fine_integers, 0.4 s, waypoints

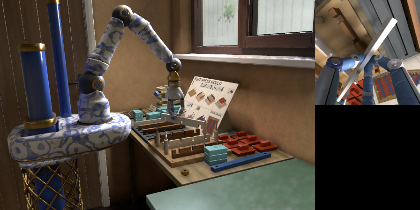R 448 -18 118, 0 0 -100, 87 49 0, 3, tips 0 -14 146, 6 4 144, -5 4 146. Base. Camera -78 -1224 468, 33 92 -21, 94 -35 -4
44818,-1776,11760,-15777,-27130,-22,298,0,-1433,14601,577,449,14447,-519,443,14564,0,0,0

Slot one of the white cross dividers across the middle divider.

48413,-9843,10334,-21869,-22563,34,887,0,437,13560,-1389,-751,12960,1527,-954,12916,-7,19,0
